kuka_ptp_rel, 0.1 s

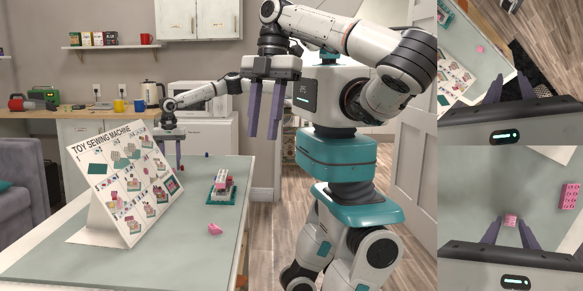R joints 93 44 -110 63 -79 75 -65, 569 -374 864, 0 0 -100, 99 -13 0, 49. L joints 134 65 -97 121 -69 110 -81, 353 313 1141, 15 13 -98, -68 73 -1, 41. Torso joints 366. Base. Camera 541 1061 1303, -12 -96 -24, -99 12 -2

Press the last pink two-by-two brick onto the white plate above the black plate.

R: PTP_REL {A1 -0.49, A2 -0.19, A3 -0.01, A4 -0.35, A5 -0.04, A6 -0.40, A7 -0.13}
